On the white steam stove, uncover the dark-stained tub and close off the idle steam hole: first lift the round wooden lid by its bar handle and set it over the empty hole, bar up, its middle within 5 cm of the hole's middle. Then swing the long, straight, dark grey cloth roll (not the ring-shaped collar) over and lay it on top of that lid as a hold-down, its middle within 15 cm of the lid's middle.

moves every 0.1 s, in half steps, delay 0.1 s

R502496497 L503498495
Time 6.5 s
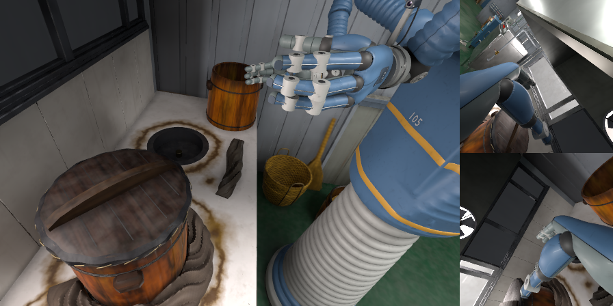C541 R546590483421509440442515580154t526483696i537667699m507668700r478668694e638507563 L530531363403506524524500597153t526517696i537333699m507332700r478331694e621441332

hold
Li501500500m501500500r500517502
Li503500500m502500500r500566490
Li504500500m503500500r502592454
Lm503500500r504575417
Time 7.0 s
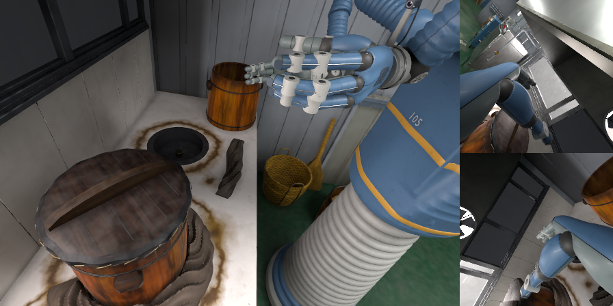C541 R546590483421509440442516580154t526483696i537667699m507668700r478668694e638507563 L530531363403506524524500597153t526517696i539333699m509332700r478383689e621441332

Lr504532429
hold
Lr500500491
Lr500500498
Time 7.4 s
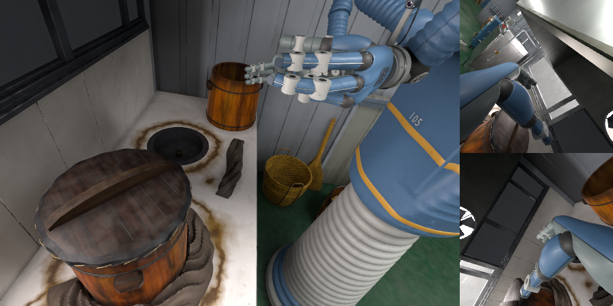C541 R546590483421509440442516580154t526483696i537667699m507668700r478668694e638507563 L530531363403506524524500597153t526518696i541333699m511332700r482435608e621441332

hold
Ri501500500m501500500r500484502
Ri503500500m502500500r500434490
Ri504500500m503500500r502408454
